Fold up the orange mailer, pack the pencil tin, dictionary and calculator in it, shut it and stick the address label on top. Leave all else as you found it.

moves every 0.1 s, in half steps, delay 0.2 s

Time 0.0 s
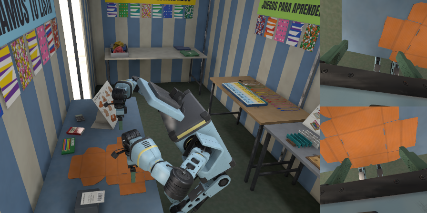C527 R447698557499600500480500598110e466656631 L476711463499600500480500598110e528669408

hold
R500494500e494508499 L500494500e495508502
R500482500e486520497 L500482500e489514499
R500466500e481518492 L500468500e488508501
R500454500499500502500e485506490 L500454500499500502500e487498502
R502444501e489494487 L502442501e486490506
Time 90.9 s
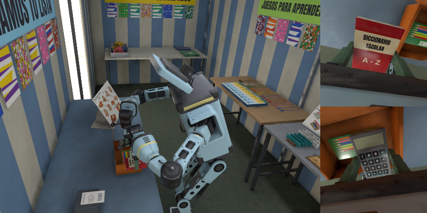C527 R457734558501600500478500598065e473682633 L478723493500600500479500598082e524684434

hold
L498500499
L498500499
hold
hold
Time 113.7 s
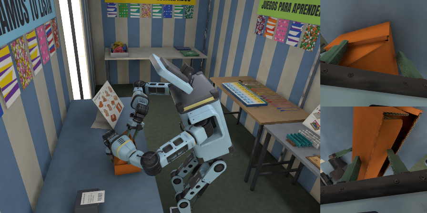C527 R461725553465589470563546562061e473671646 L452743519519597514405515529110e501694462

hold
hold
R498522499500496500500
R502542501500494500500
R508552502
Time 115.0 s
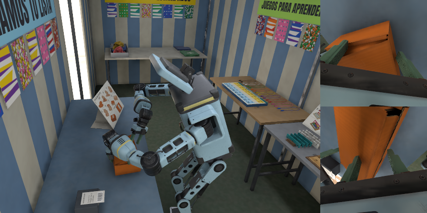C527 R471734556465588469561547564061e474678648 L452743519520597514405515529110e501694462

R502550501 L500450470498492521500e521472452
R498536499 L499428468496494529500
R500526500 L503434474492496532500
R500516500 L503462486493498521500
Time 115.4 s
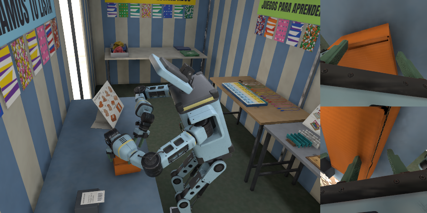C527 R472744556465588469561547564060e476683648 L452736515510599513403506525110e504689454

hold
L500502500
hold
R499502502503500499460 L499500502504500502460
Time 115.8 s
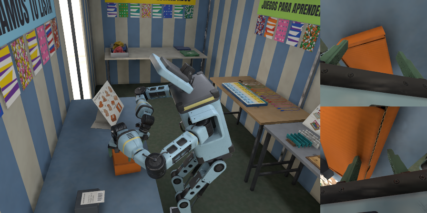C527 R472745556465588468561548564061e476684648 L453729512497599510403494524110e506687451

R497470505503500499460 L495500502509502516460
R496434512504500497460 L492500502515504531460
R489414521501500498460 L491498504520504538460
R480418533500500500471 L492498507521506536460
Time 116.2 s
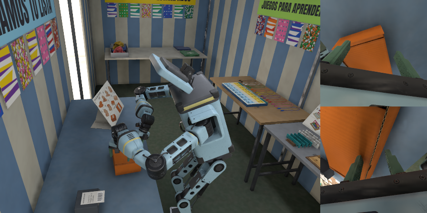C527 R472743556465588469561547564043e476683649 L452729512492599513404489524093e508688449

R467434546e510446553 L495498504513504523472
R460448549
R470470534
hold
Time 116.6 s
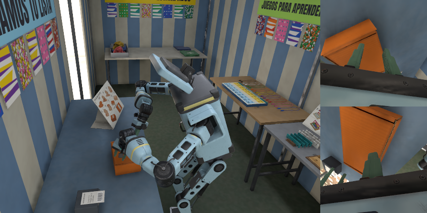C527 R468726563465588469561547564000e476672657 L451728513470592526410464525037e517692442

hold
hold
hold
hold
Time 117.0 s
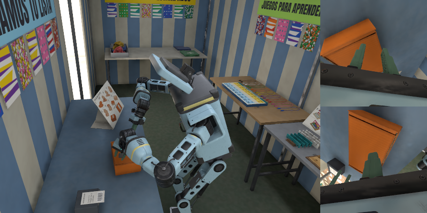C527 R464722568465588469561547564000e478668662 L451728513470592526410463524037e517692442

R500502500
R500504500
hold
hold
hold
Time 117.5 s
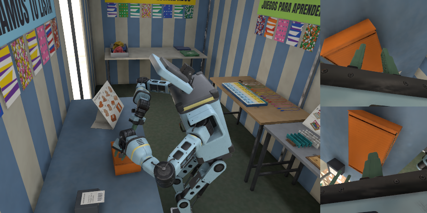C527 R464723567465588469561547564000e478669662 L451728513470592526410463524037e517692442

B499502504
B496508517
B491515535
R503498495 L503500495502500501500 B486522552
B483526561
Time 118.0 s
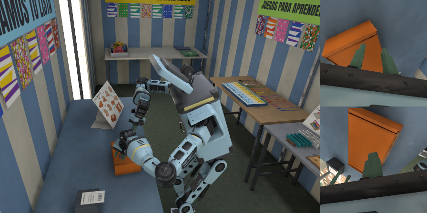C527 R465723563466588468559547566000e475669654 L453728508469592524409464522037e525692436

L503500499 B483527564
B484525559
B487521549
B491514534
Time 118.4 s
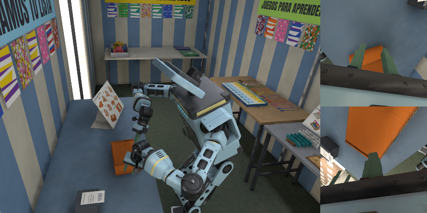C527 R475723536471588463547547575000e471669631 L472728480465592520407463507037e550692423

B496506516
hold
hold
hold
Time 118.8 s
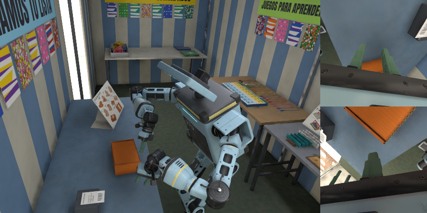C527 R484723519475588460539546579000e469669614 L487728464463591516407463497037e571692415

hold
hold
hold
hold
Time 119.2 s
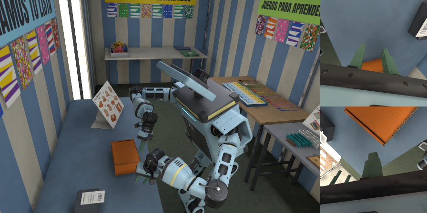C527 R483723520475588460539547579000e469669614 L486728465463592516407463497037e570692415

L463510489505502521500
L425522480509504543500
L411528475508506552500
L411524475510506553500
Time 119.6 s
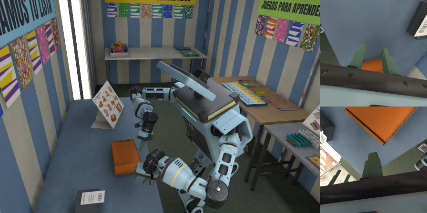C527 R483723520476588460539547579000e469669614 L480730463454587519411454497037e572695416

L411520475510506553500e513538514
L415520477510506553500e501536519
L424518477510506549500
L432516479509506543500
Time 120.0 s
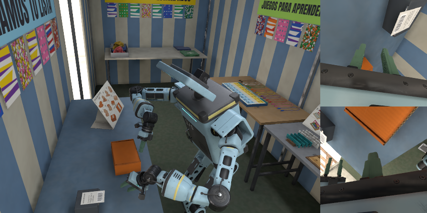C527 R483723520476588460539547579000e469669614 L461735458427563527434425496037e574703419

L447512481506502535500
L471508487502500522500
hold
L500500500
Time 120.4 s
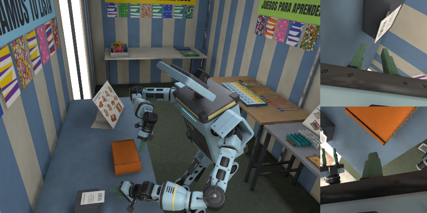C527 R483723520475588460539547579000e469669614 L449738454414539533457410493037e571707423

hold
hold
L478508495500500500489
L457514491
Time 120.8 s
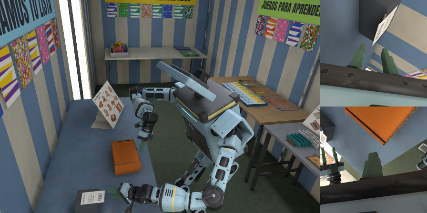C527 R483723520475588460539547579000e469669614 L448738454413537533459409493037e571707423

L455512492e456498522
L465510493
L472508494
L475506496
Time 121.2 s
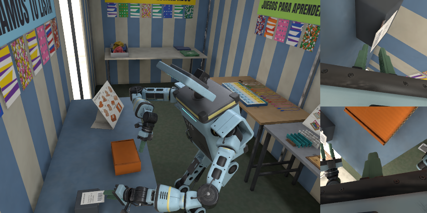C527 R483723520476588460539547579000e469669614 L441740453413537533459409493026e563707427

L484502496
hold
hold
L500500500
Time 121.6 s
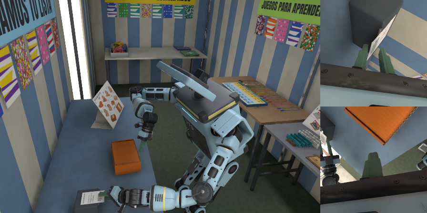C527 R483723520476588460539547579000e469669614 L437741452413537533459409493026e560708430

L500500500500500500475
hold
hold
hold
hold
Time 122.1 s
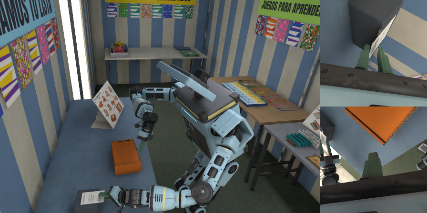C527 R483723520476588460539547579000e469669614 L436741452413537533459409493006e560708430

hold
R494500503501496503500
R469498524503480511500 L502510501
R441498548504464518500 L502506501
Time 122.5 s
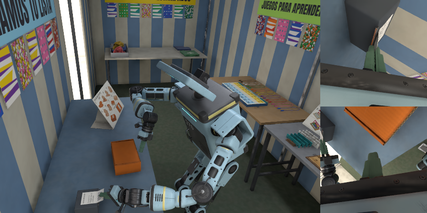C527 R483723520476588460539547579000e469669615 L436740452413535533460409493000e560708430

R427498561507456522500 L502494501
R427498561507454522500 L504476500
R428496559507454524500 L514442503
R429498560507454524500e530482571 L527418505
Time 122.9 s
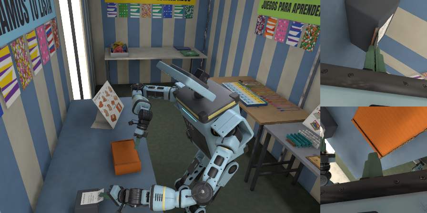C527 R470723530474587457510547588000e473666632 L436739452413536533459409493000e560707429

R428498559507454524500 L530410521
R427500561507454524500 L530422541
R427500561507454522500 L525454572501498498500
R427498561506452523500 L519482596
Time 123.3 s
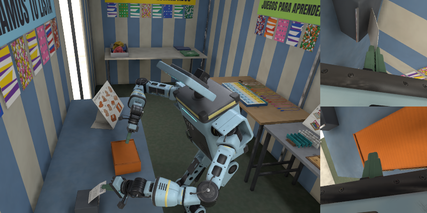C527 R457722542474585454477541588000e478663643 L441724454413537533459409493000e564699422

R428500559507452524500 L513496607500498500500e485550537
R432500554508456523500 L511496606500496500500e480550546
R457498534506472514500 L513498607500496500500e478552554
L513496607500496500500e475550559
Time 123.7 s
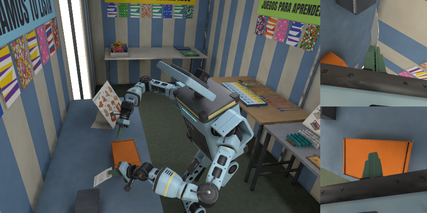C527 R439722556477583449439528574000e485663654 L446718475413538531458409493000e563708428

L513500607500496500500e475548564
L513498607501496503500e473542567
R500500500499500502500 L515498608500496500500
L516498606500496500500
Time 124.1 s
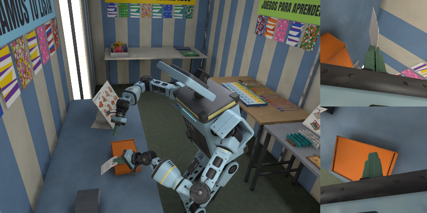C527 R436722559477583449432524569000e485663654 L449717498412537529459409491000e558718441

L515498608e474530579
L515500608500498500500e473522581
R500500500 L514498605500496500500e475518584
L513498607500496500500e478516588
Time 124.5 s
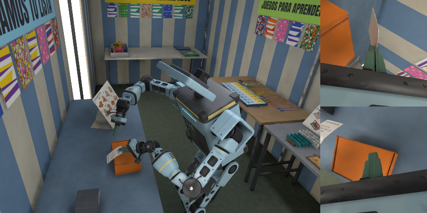C527 R436722559477583449431524569000e485663654 L452717521411537527459409490000e552724458

L513498607500496500500e480512589
L513498598e482506584
L510498562500498500500e492502553
hold
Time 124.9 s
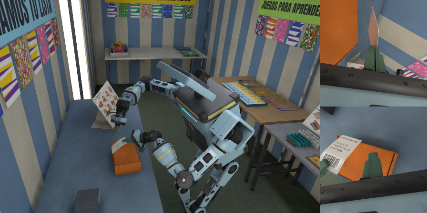C527 R436722559477583449431524569000e485663654 L455716544410537524459409489000e548727477

L500500500
hold
L500504500
L504522502
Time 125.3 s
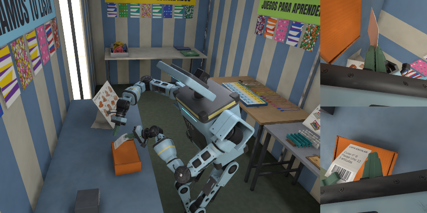C527 R436722559477583449431523569000e485663654 L456716549410537523459409488000e548727480

L507540504
L513548505
R502502496 L520546506e524518497
R512516473 L524544506e523518494
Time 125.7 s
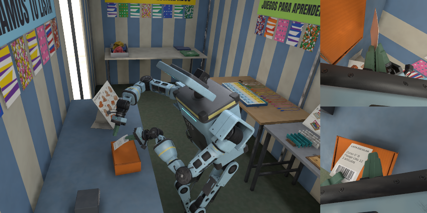C527 R436722559477583449431524569000e485663654 L457722550410537523459409488000e551730480

R522530446 L526540507e526518498
R530538432 L526544507e529520502
R529538434 L520540506e526516503
R525550452 L512528504
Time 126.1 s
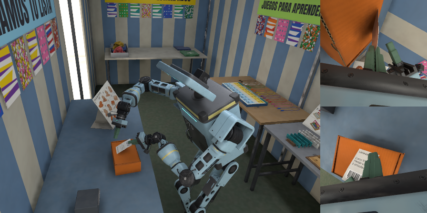C527 R439726552477583449431524569000e481665648 L462731551410537523459409488000e557734479

R520558472e485518469
R511556488
R504538497500500500500
R502522501
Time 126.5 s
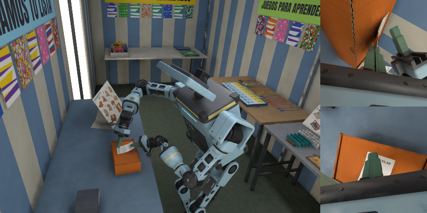C527 R444736543477583449431524569000e478668642 L464736551410537523459409488000e559735480

hold
hold
L502500501500500500516
hold
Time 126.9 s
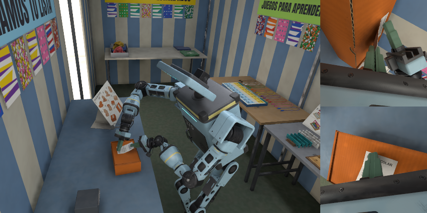C527 R444740542477582448431524569000e477669641 L464736551410537523459409488000e559735480

L502498501
hold
L502500501
L524496506
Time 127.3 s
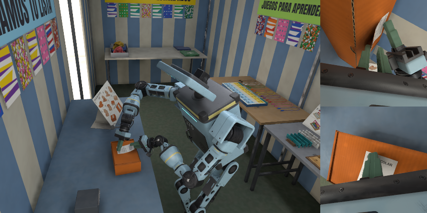C527 R444740542476582448431524569000e477670641 L465736552410537523460409488016e559735480

R501510503 L546490507e522512496
R503496504 L553484474e529510468
R511480506 L547478434e534506437
R533480511 L541478411e537500418
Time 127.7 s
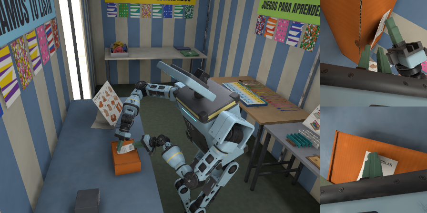C527 R444740542477582448431524569000e477669641 L471734552410537524460409488016e564737477

R552492514 L539478405e538494412
R541516513 L537478402e541488411
R518528505 L533478409e543482416
R504526502 L520486441
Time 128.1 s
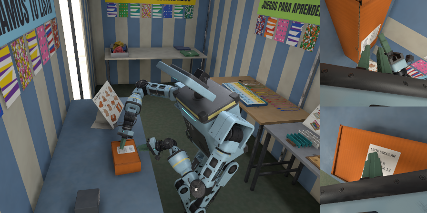C527 R452737545477583449431524569000e480669645 L480729533410537524460409488016e572736459

R500512500
R504496502
R512480504
R534478509
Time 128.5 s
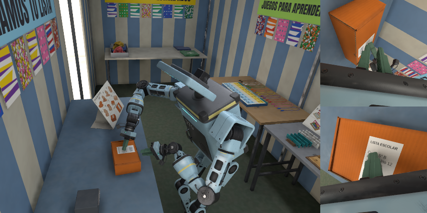C527 R453740545476582448431523569000e480670645 L484727523410537523460409488016e576734452

R551490516
R543514514
R520530506
R506528501
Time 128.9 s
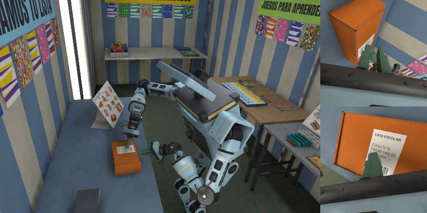C527 R459737547477583449431524569000e482669648 L484727523410537523460409488016e575735452

R503510499
R502484501
R502460501
R498460499
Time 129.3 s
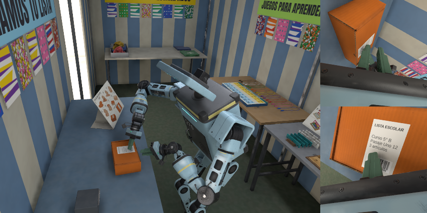C527 R462740548477583449431523569000e482671649 L484727523410537523460409488016e575735452

hold
hold
R500500500
R500494504500500500540 L501494494500500500540
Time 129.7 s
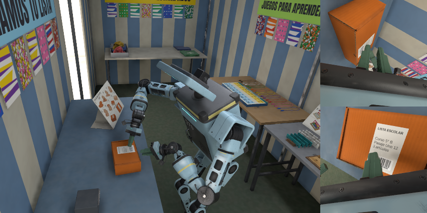C527 R462734548477583449431524569000e483669650 L484727523410537523460409489016e575735452

R491464529500500500540 L510466469500500500540
R483434557500500500540 L518434441500500500540e495468445
R478418570500500500540e552462564 L520418429500500500540e493456433
R480422567500500500537 L518424432e496454436
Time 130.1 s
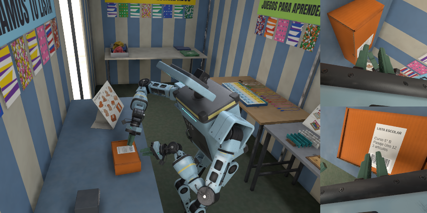C527 R461731550477583449431524569019e484667653 L485724521410537523460409488030e576734450

R487452541 L512452456e498470461
R497486514 Le499490488
hold
R498500499
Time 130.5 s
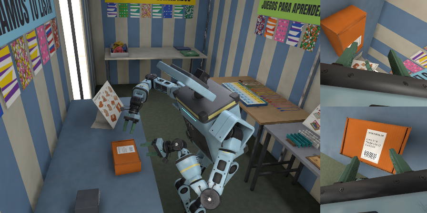C527 R458716563477583449432523569070e494662664 L489709508410537524460409489070e575725438

L500500500
hold
hold
hold
hold
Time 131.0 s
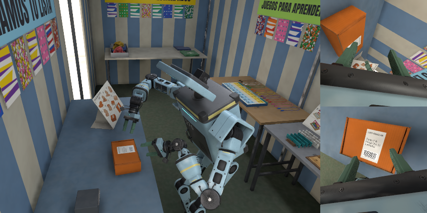C527 R457716563477583449432523569070e494662664 L488709508410537523460409488070e575725438

L498500499
hold
hold
hold
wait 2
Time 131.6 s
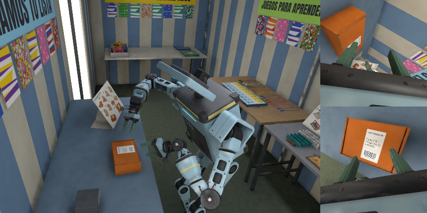C527 R457716563477583449432523569070e494662664 L488709508410537523460409488070e575725438

hold
hold
hold
hold
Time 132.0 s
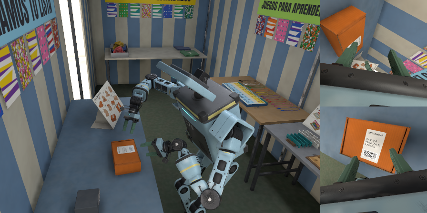C527 R457716563477583449432523569070e494662664 L488709508410537523460409488070e575725438

hold
hold
hold
hold
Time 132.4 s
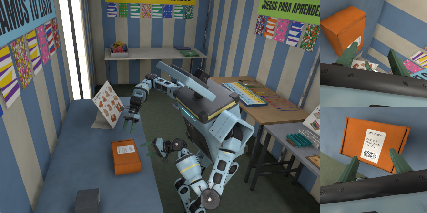C527 R457716563477583449432523569070e494662664 L488709508410537523460409488070e575725438

done
